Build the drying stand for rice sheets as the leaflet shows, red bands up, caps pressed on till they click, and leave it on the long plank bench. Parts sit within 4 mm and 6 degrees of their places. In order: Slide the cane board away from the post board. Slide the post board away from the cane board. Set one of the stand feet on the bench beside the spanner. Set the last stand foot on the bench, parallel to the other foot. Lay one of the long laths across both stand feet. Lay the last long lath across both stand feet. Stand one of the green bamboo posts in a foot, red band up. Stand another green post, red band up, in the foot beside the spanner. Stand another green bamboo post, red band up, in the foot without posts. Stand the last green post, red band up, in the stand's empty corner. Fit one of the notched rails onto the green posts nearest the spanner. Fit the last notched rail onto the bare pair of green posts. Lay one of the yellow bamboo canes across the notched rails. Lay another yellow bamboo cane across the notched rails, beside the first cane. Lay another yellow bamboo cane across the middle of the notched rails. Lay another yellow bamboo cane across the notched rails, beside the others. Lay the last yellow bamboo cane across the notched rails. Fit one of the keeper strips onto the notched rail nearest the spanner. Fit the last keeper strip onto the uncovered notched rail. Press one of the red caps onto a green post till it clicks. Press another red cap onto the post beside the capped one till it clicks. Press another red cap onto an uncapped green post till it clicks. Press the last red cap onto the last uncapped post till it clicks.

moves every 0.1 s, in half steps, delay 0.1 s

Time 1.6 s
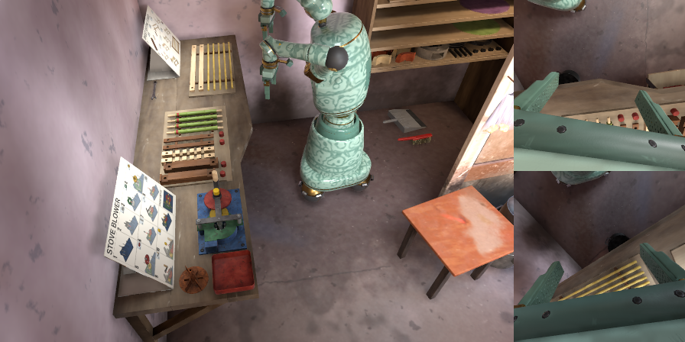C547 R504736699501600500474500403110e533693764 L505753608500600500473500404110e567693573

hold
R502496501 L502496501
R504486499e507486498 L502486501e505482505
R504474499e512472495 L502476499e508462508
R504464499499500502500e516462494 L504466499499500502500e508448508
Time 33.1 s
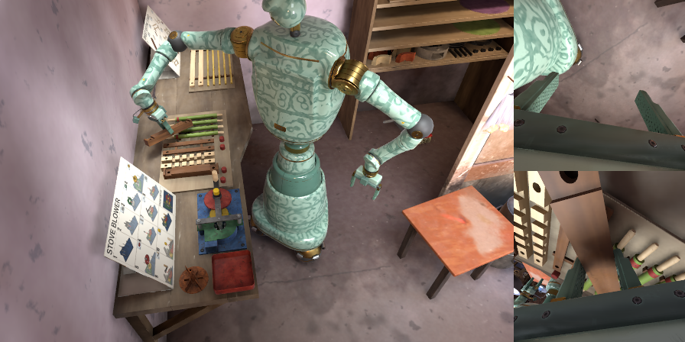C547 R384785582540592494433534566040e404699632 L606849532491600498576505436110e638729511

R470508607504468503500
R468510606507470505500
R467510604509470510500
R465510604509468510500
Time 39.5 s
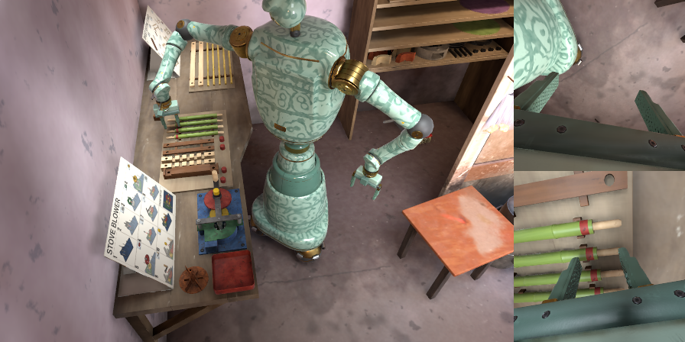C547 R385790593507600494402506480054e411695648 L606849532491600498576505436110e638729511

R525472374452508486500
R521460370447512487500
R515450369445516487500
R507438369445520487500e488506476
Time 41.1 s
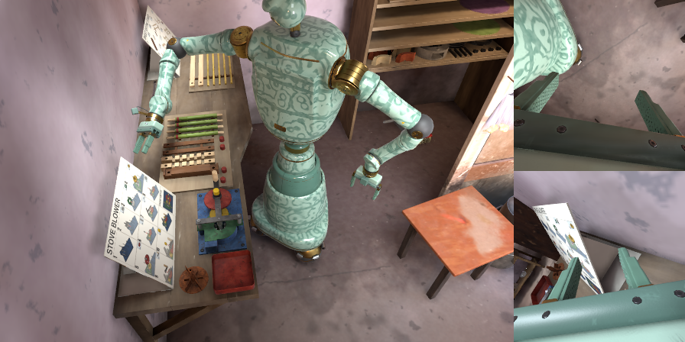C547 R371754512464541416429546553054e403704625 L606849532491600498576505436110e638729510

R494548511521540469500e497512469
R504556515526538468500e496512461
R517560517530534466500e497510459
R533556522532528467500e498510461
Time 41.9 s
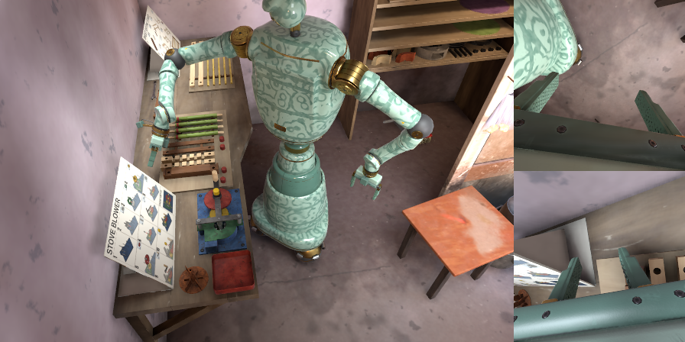C547 R378775519463585462486535592054e402709610 L606849532491600498576505436110e638729511

R561522522529502470500e502508474
R558514520527500474500
R554510517524498478500
R548506514521496481500
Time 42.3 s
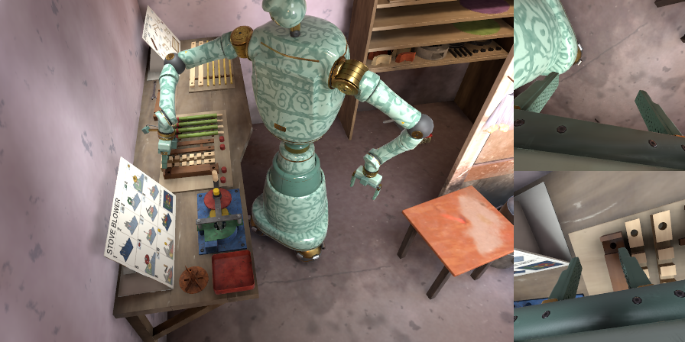C547 R391780524482597483494516598054e402710604 L606849532491600498576505436110e638729511

R542502513517496483500e503506482
R537500512515496484500e504510488
R527500508512496488500
R519498505508496491500
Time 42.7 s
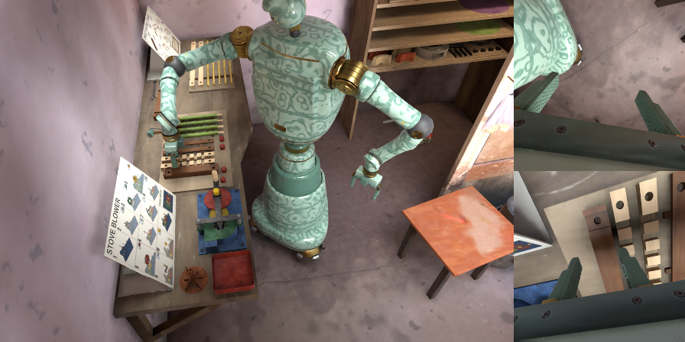C547 R401781527496600496492503600054e403712600 L606849532491600498576506436110e638729511

R512498504
R506500503502500498500
hold
hold
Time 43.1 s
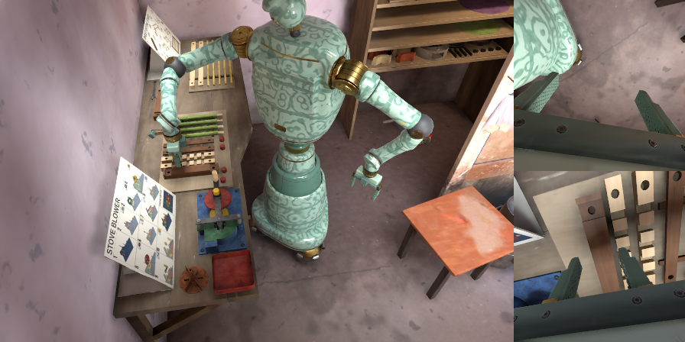C547 R404781528500600500490500600054e403712599 L606849532491600498576506436110e638729511

R512508500500500500491
R524518502
R536528504
R542534503
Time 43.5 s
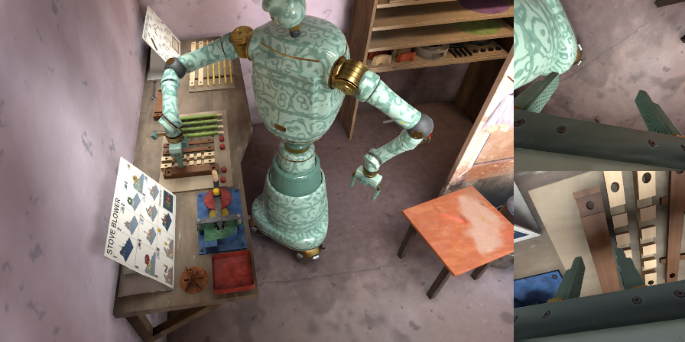C547 R407783528500600500490500600045e403713598 L606849532491600498576506436110e638729511

R532538501500498500500
R520534501
R508520501
R502504500
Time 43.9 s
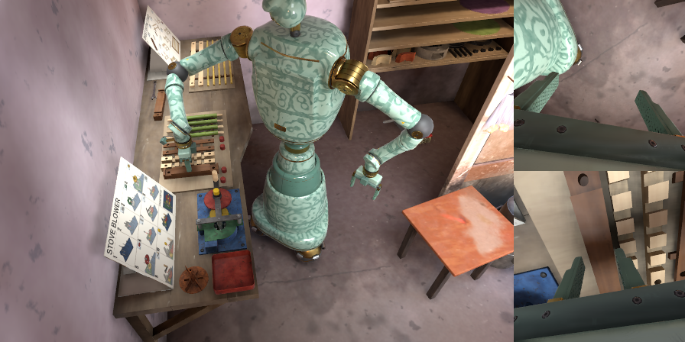C547 R414791528500600500490500599045e405717597 L606849532491600498576506436110e638729511

hold
hold
R500506502
R500514502
R500516502
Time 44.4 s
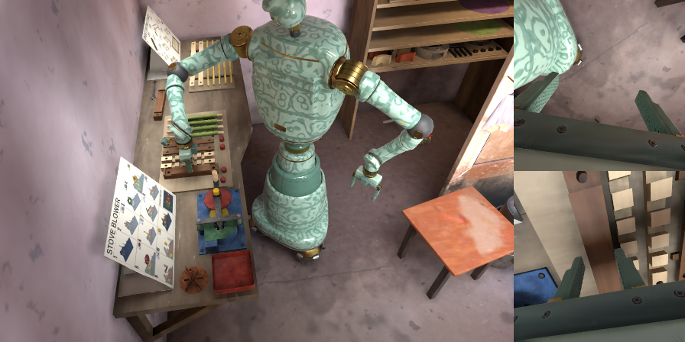C547 R414792528500600500490500599045e405717597 L606849532491600498576506436110e638729511

R500514500
R500510500
hold
hold
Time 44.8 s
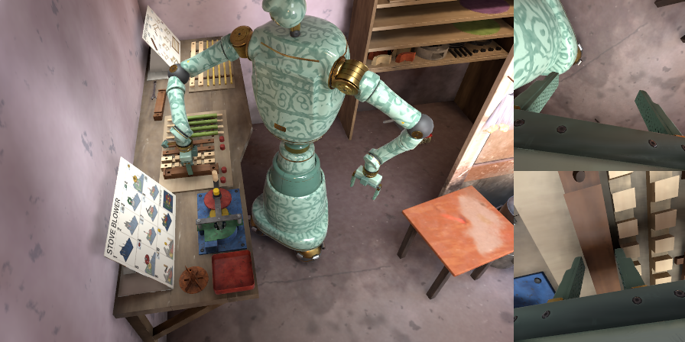C547 R414796528500600500490500599045e405719597 L606849532491600498576506436110e638729511

R502498500
R502500500
R500508500
R500516500
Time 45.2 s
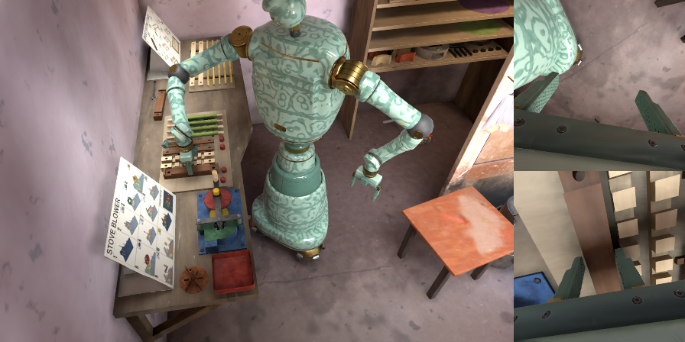C547 R414796528500600500490500599045e405719597 L606849532491600498576506436110e638729511

R500520502
R500528502
R499528504498500500500
R499528506
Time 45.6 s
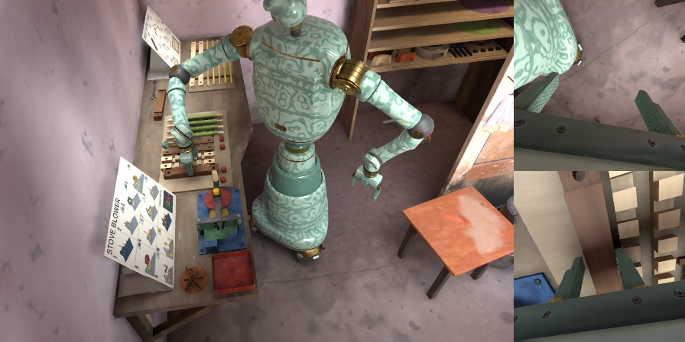C547 R414796528500600501490499599044e406720596 L606849532491600498576506436110e638729511

hold
hold
R499520504
R500512502498500500500
R500504500
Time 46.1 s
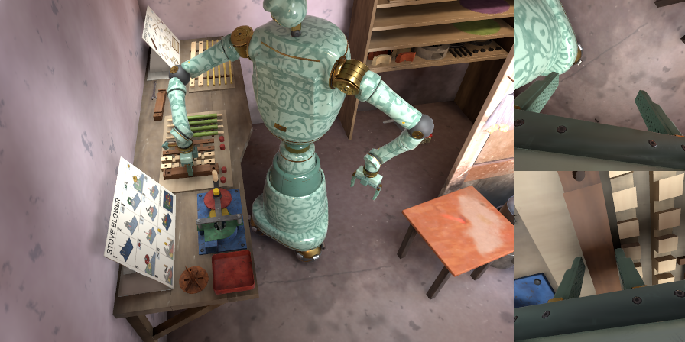C547 R414796528499600502490498599044e406720595 L606849532491600498576506436110e638729511

R500496500
R500490502
R499484504
R499484504
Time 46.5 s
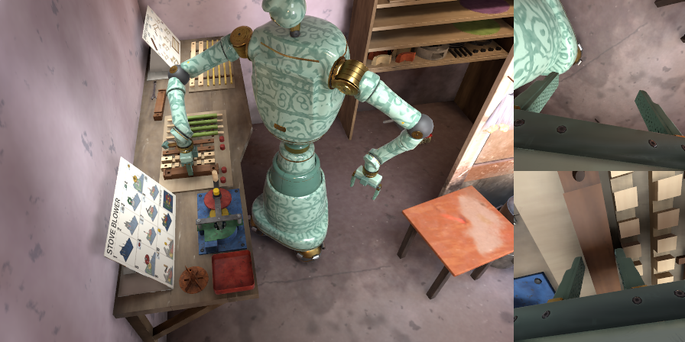C547 R414795528500600501490499599045e406719596 L606849532491600498576505436110e638729510

R499486504498500500500
R500494502
R500504502
R500512502
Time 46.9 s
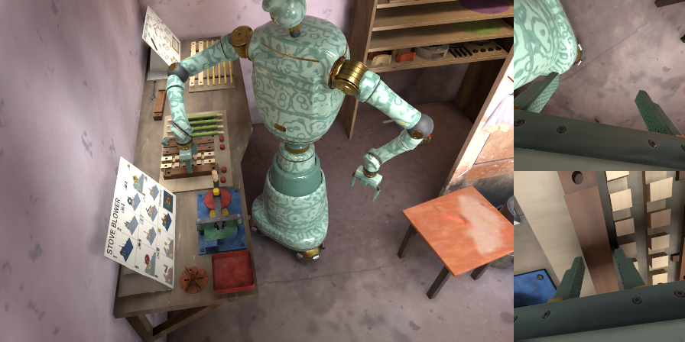C547 R414793529500600500490500599045e405718598 L606849532491600498576505436110e638729511

R500516500
hold
hold
hold
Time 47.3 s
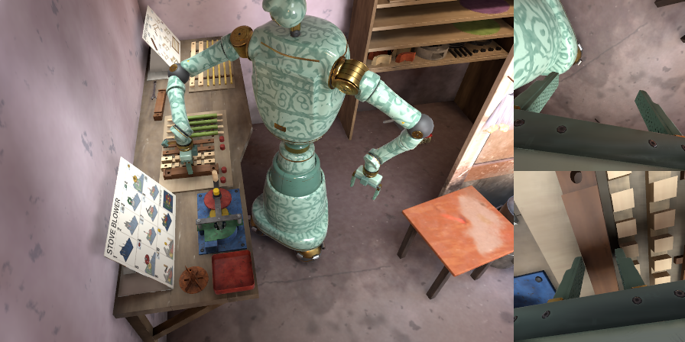C547 R414795529500600499490500599045e405719598 L606849532491600498576506436110e638729511

R500500500
R500492500500500500500
R500488498
R500488498
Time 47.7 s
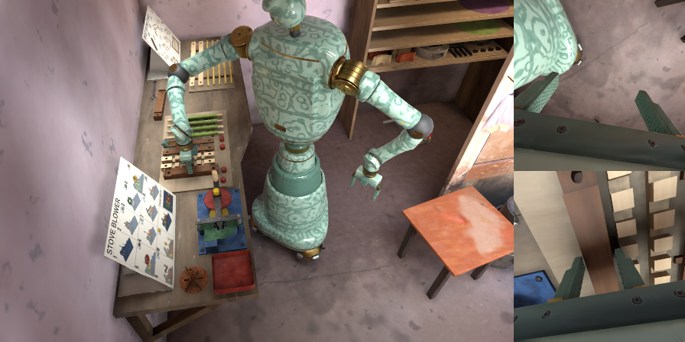C547 R414794528500600499490501599045e405718598 L606849532491600498576506436110e638729511

R502496498
R502506500
R500514500
R500514500
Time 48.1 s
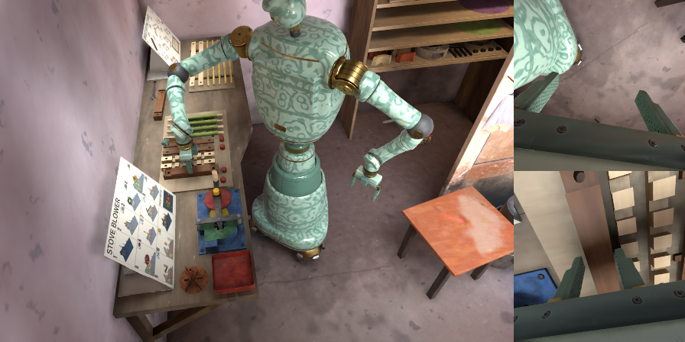C547 R414793528500600499490501599045e405718598 L606849532491600498576506436110e638729511

R500510500
hold
hold
hold
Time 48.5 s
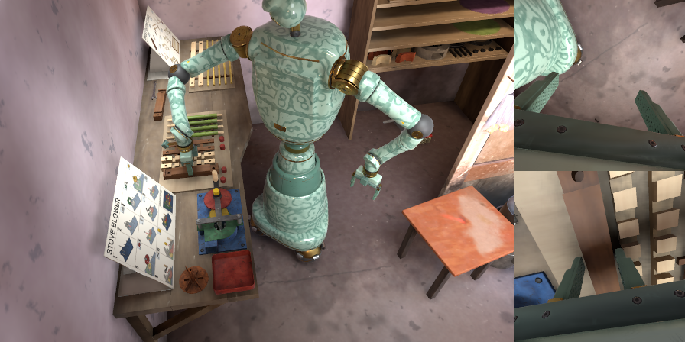C547 R414796528500600499490501599045e406719597 L606849532491600498576506436110e638729511

R500506502
R500516502
R500520500
R500518498500500500500
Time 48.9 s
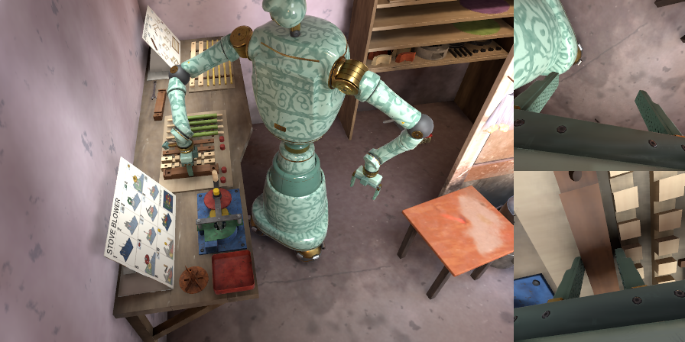C547 R414798528500600500490500599045e406720597 L606849532491600498576506436110e638729511

R500510500
hold
hold
R500500502500500500460
R499500504500500500460
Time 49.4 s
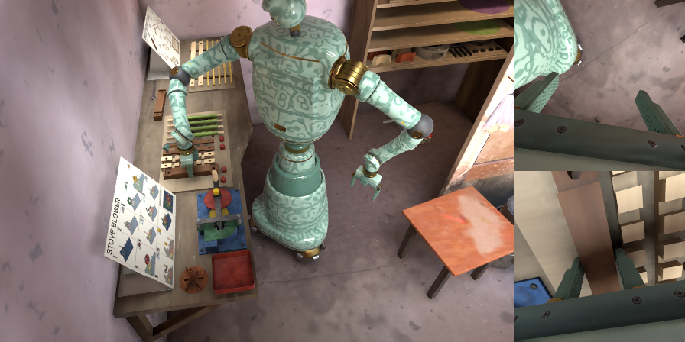C547 R414800528500600500490500599045e407721597 L606849532491600498576506436110e638729511

R499500504500500500461
hold
hold
R502478502
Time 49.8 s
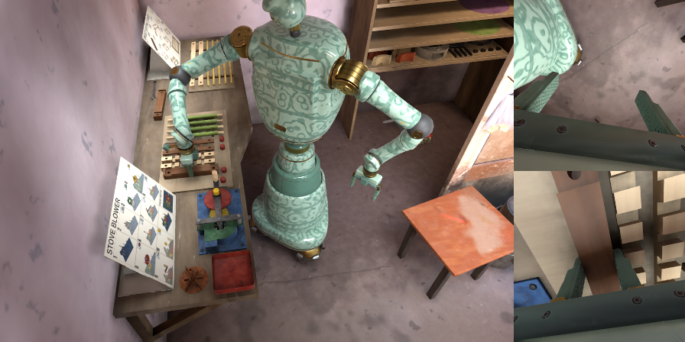C547 R414800528500600500490500599040e406721597 L606849532491600498576506436110e638729511

R504458501500502500500
R510452500500510500500
R524456500500520500500
R549464500498528500500
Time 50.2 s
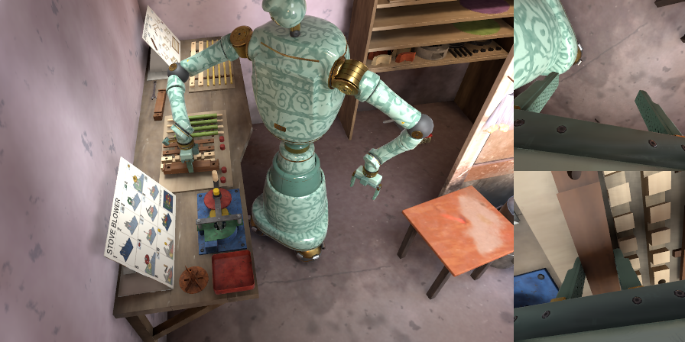C547 R416792529500600499495501600040e405718598 L606849532491600498576505436110e638729511

R573470502498532500500
R586478504498532500500
R592482505498532500500
R590488507498532498500
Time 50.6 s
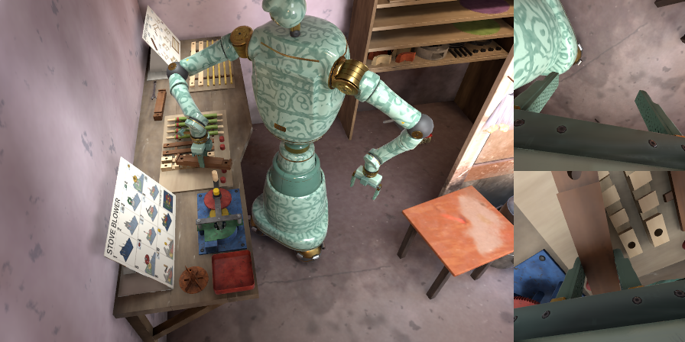C547 R432786529499600497520503598040e405716597 L606849532491600498576505436110e638729511

R584494510498530498500
R567496511500524500500
R547498510500516500500
R526500504500508498500
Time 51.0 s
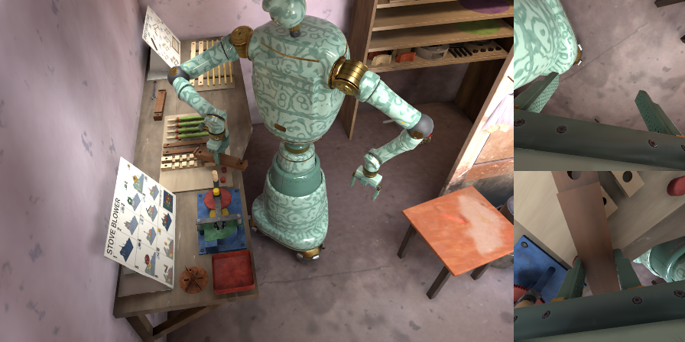C547 R448784531498600497540504592040e406718591 L606849532491600498576506436110e638729511

hold
hold
hold
B499499499
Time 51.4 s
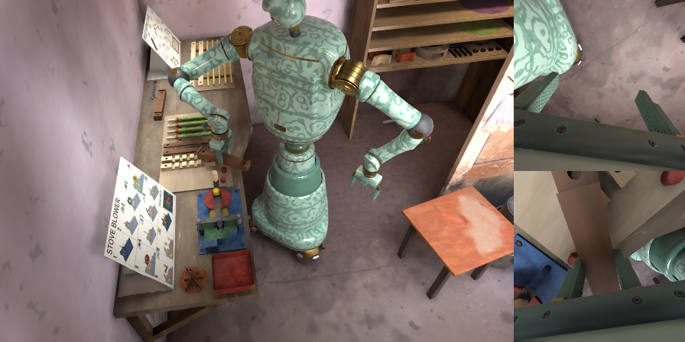C547 R450785531499600497542503591040e407719589 L606849532491600498576506436110e638729511

B497496497
B493493493
B489489489
B486485486
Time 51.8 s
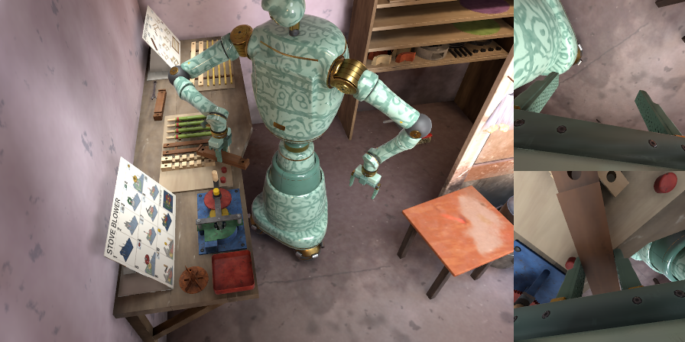C547 R449785536499600497543503590040e406719593 L605849534491600498575506434110e637729512

B482481482
B479478479
B476475476
B473473473
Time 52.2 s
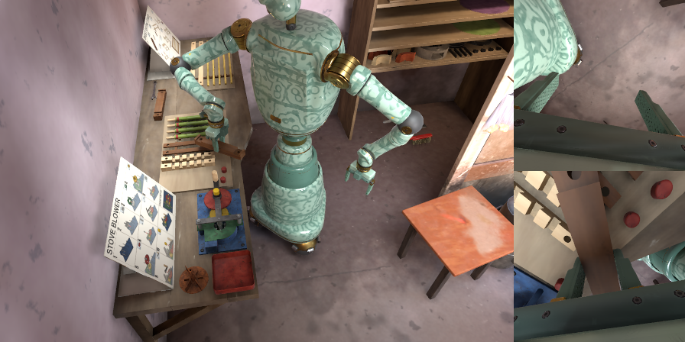C547 R444785553498600497548503587040e405719611 L600849542491600498571506430110e631729517

B470470470
B469468469
B467466467
B465465465
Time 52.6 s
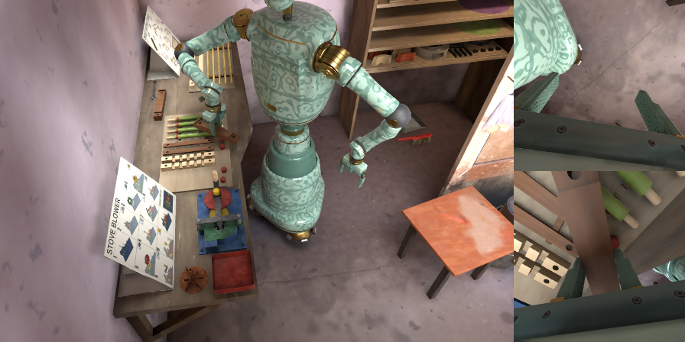C547 R440785581498600497556503583040e406719641 L593849555491600499564506424110e622729527

B464464464
B463463464
B463463464
B463463463
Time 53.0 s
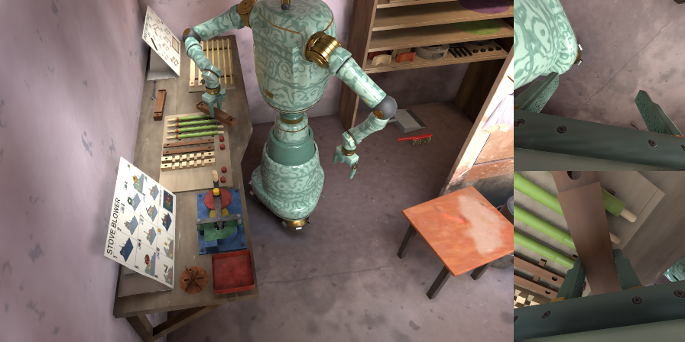C547 R437785614498600497565503576040e411719677 L587849572491600500555506417110e613729540

B464464464
B465465466
B466466467
B468467468
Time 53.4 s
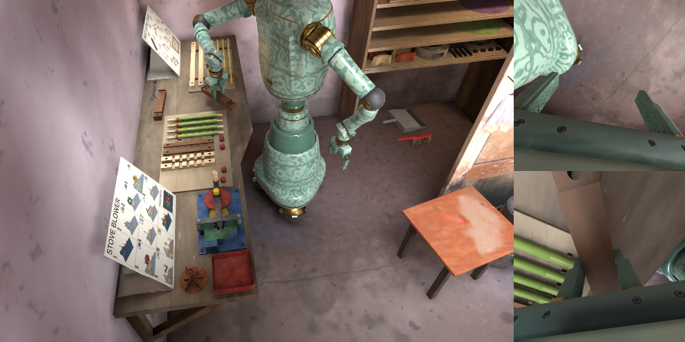C547 R439785647498600498573503568040e419719713 L583849588491600501546505411110e605729554

B470469470
B472472473
B475475475
B478478478
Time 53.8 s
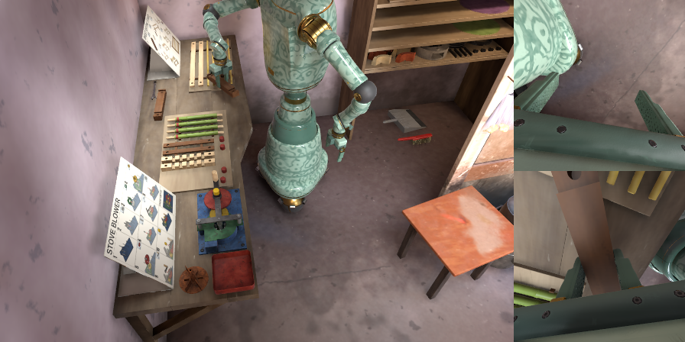C547 R442785674497600498579503561040e430719742 L581849602491600502538505408110e600729567

B481481481
B485484485
B489488489
B492492492
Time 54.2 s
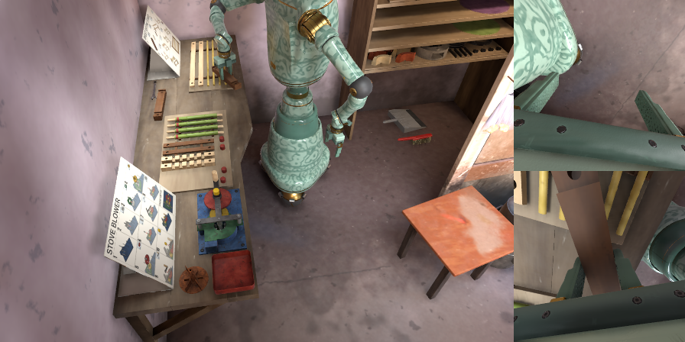C547 R446785690497600498582503557040e437719760 L580849611491600502533505406110e597729575

B496496495
hold
hold
hold
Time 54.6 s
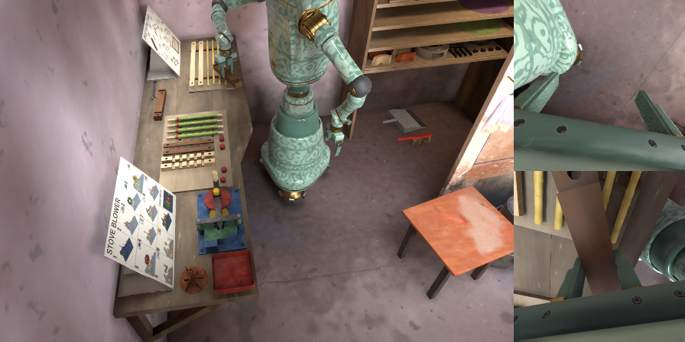C547 R447785692497600498583503556040e440719765 L580849612491600503532505405110e596729577

hold
R516502485500508500500
R530506466500516500500
R543508450500522500500
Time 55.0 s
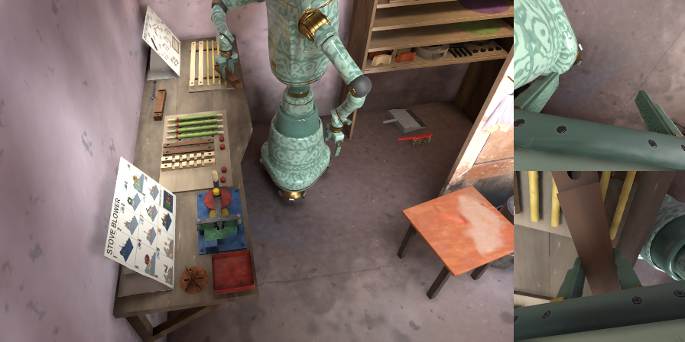C547 R449785690497600498585503552040e439719763 L580849612491600503532505405110e596729577

R553510440499526498500
R555514434501528497500
R554516431501530497500
R548518433499530498500
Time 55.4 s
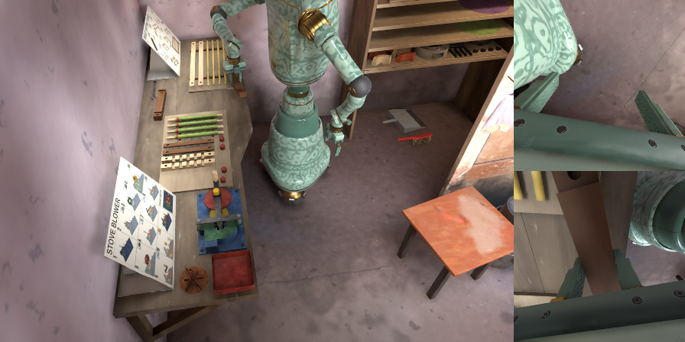C547 R460789676498600500594502534040e438723747 L580849612491600503532505405110e596729577

R541520442499530498500
R529520460499528498500
R516520476499524498500
R506520489497514499500
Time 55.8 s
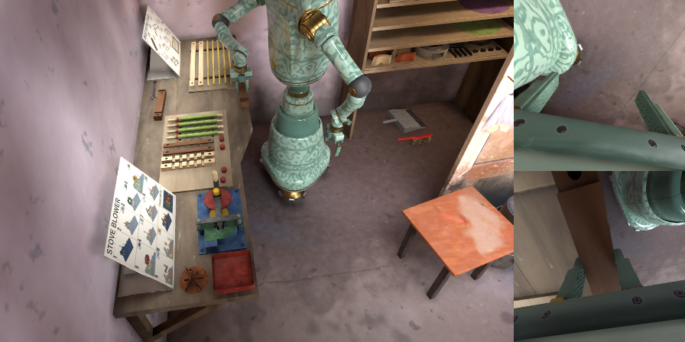C547 R468793665499600501599501512040e441727732 L580849612491600503532506405110e596729577

R503518497497506499500
R501510502500502500500
R501502502
hold
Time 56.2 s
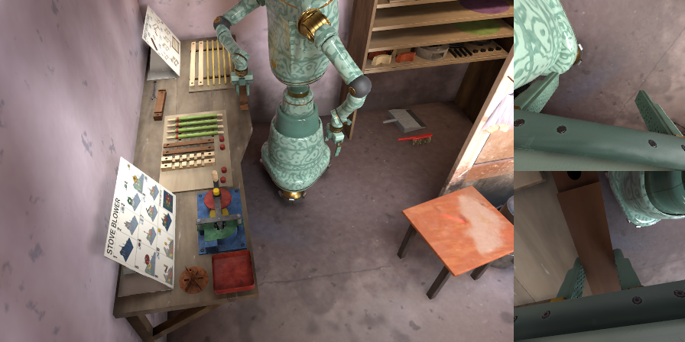C547 R469797664500600500600500507040e443730731 L580849612491600503532506405110e596729577

hold
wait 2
R500506496
R501514493
R502520495
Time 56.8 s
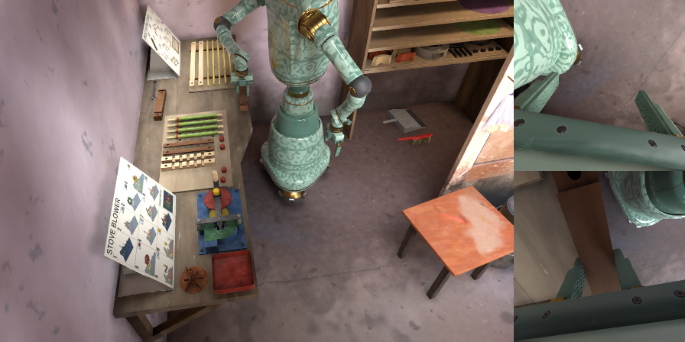C547 R469798664500600500600500507040e443731731 L580849612491600503532506405110e596729577

R501522497
R500520500
R501514502
R500506500
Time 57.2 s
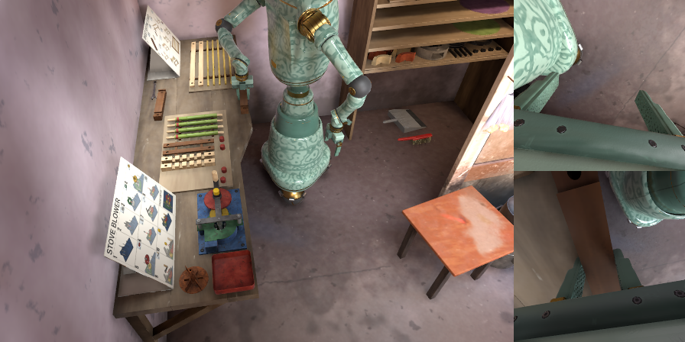C547 R469803663500600500600500507040e445733730 L580849612491600503532506405110e596729577

hold
hold
R501508502500500500514
hold
R500502500
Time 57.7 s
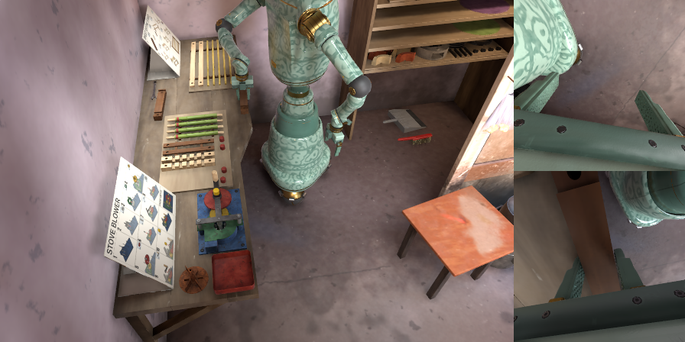C547 R469803663500600500600500507054e445734730 L580849612491600503532506405110e596729577

R500498500
hold
hold
R500476500
R499454503
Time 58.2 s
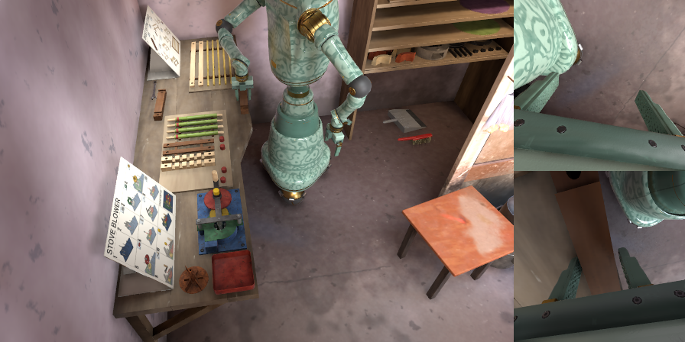C547 R469804663500600500600500507054e446734730 L580849612491600503532506405110e596729577

R490454508497500497500
R476464516493500494500
R456468535492500490500e484486567
R438470555492498486500e487484591
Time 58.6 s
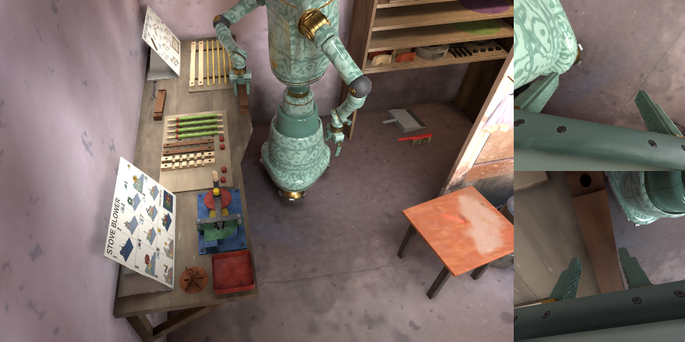C547 R466794665502600497600498507054e442729734 L580849612491600503532506405110e596729577

R432474566492498486500
R430478573493498488500
R433484579494498490500
R434486583493498492500
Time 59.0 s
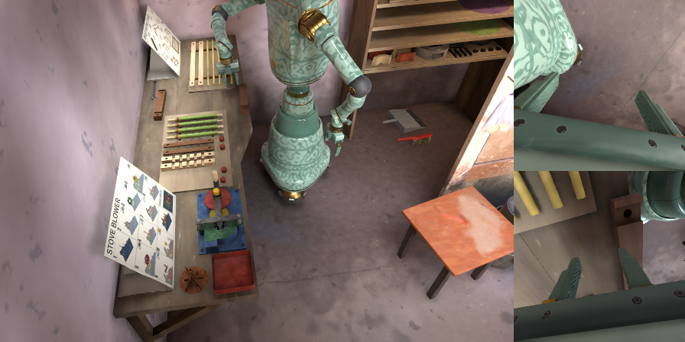C547 R452789679512599491599489509054e440724755 L580849612491600503532506405110e596729577

R438490586493498494500
R440494587494498496500
R442494590495500498500
R444496592496500500500
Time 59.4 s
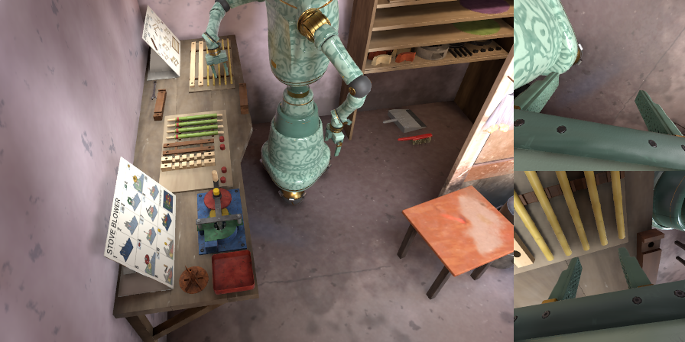C547 R437786698517598486598485511054e444719775 L580849612491600503532506405110e596729577

R444496592494500502500
R444496592493500505500
R444494592492502507500
R442492590491502510500
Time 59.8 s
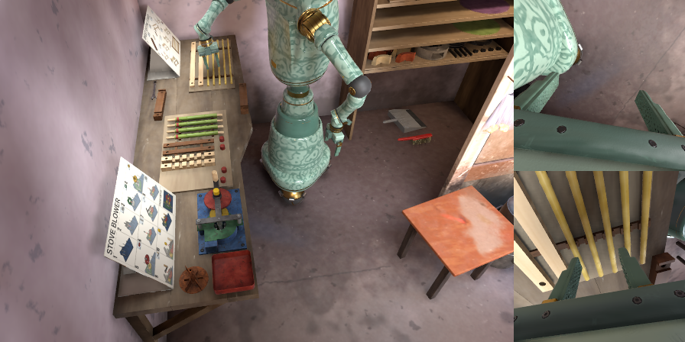C547 R425785718516597481598486512054e451713790 L580849612491600503532506405110e596729577

R444492590491502510500
R444490592492504512500
R445490589492504512500
R448490584491502510500
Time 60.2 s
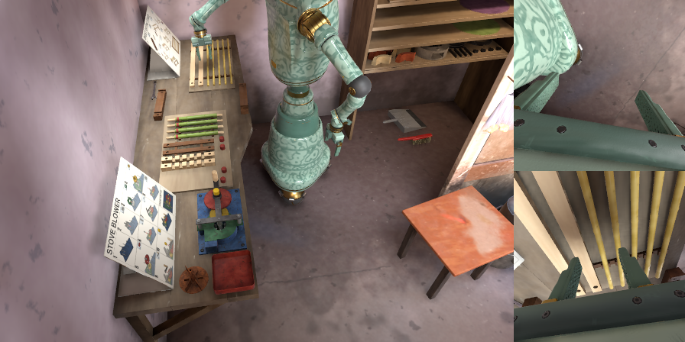C547 R412784739508596474599495510054e458708800 L580849612491600503532506405110e596729577

R459492568493500505500
R472494548496500501500
R486498523
R496498506
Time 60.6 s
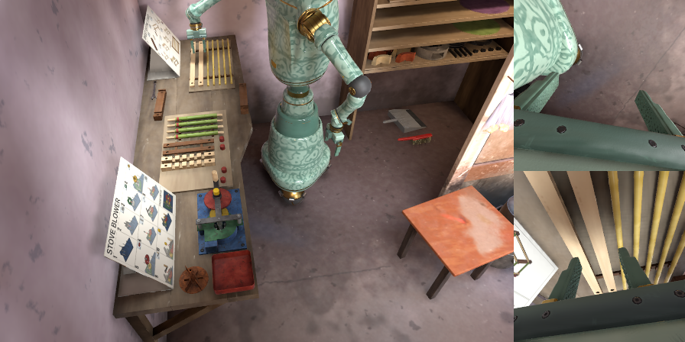C547 R403782754504595469600499510054e461706803 L580849612491600503532505405110e596729577

hold
hold
R502526499501500502487
R504550499
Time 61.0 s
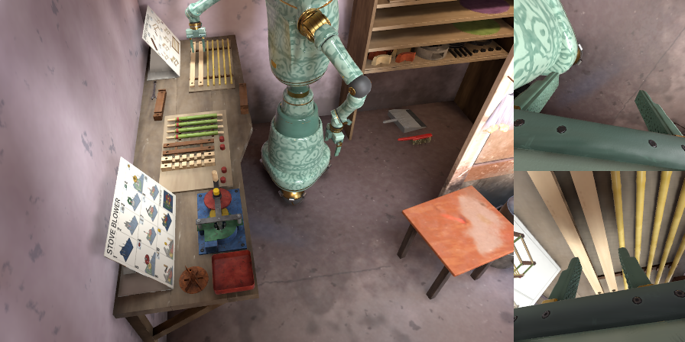C547 R402782755503595469600500510054e461706803 L580849612491600503532506405110e596729577

R504556499
R502554499
R501546502
R502538499
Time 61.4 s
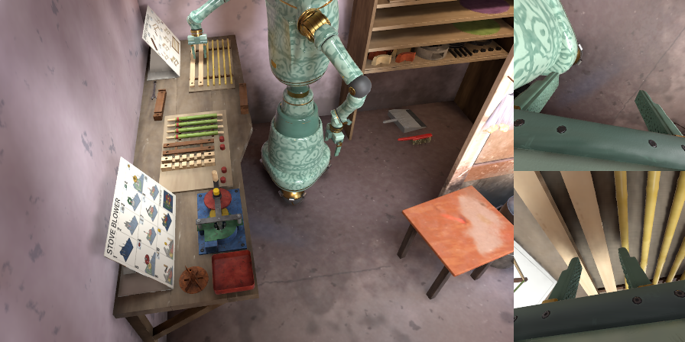C547 R403794754503595469600500510042e460711800 L580849612491600503532506405110e596729577

R500522500
hold
hold
hold
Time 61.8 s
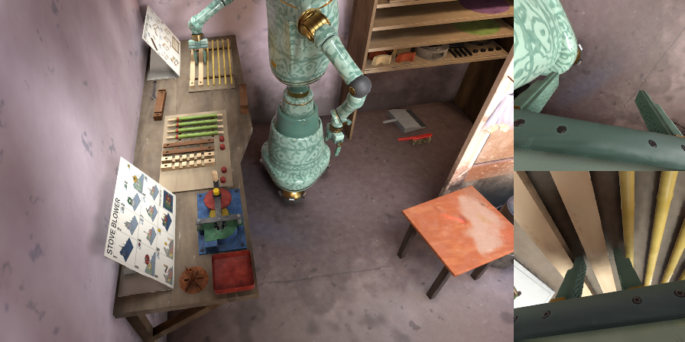C547 R403799754503595469600500510041e460714799 L580849612491600503532506405110e596729577

hold
hold
R500500500500500500460
hold
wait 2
